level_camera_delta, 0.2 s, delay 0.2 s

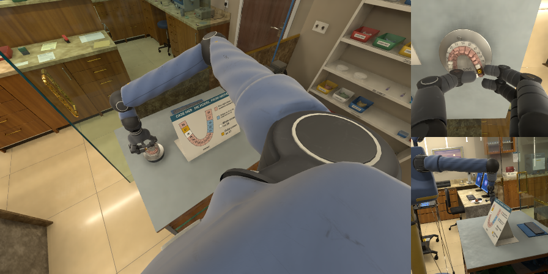R -354 771 513, -7 99 9, -87 -1 -49, 11, tips 0 -18 158, 15 17 161, -15 15 160. Base. Head -45 52. Camera 1725, 0 79 61, 100 0 0

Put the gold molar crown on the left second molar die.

R500489500500500500534t500481503i500520504m500521505 B500500500
